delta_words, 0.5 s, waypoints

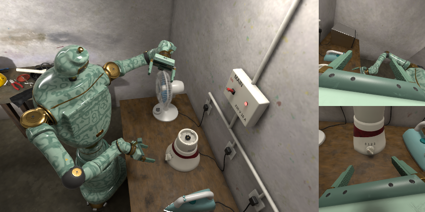R 1 1051 603, 77 61 17, 38 -22 -90, 110. L 44 609 791, -14 20 -97, -96 -28 8, 110. Camera 1196, 4 72 69, 100 -6 0

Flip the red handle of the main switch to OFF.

R left 23 up 25 near 10 tipaway 10 cw 5 tipleft 4 open 1 L right 23 up 29 near 26 tipaway 4 ccw 21 tipleft 8
